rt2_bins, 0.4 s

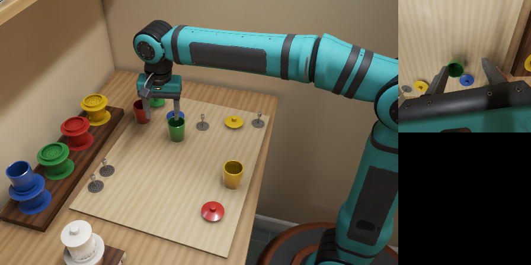R 637 89 122, 0 1 -100, 87 50 0, 70. Camera 125 653 768, 41 -60 -69, -83 -56 0

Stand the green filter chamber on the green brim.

0 121 108 111 128 128 128 92
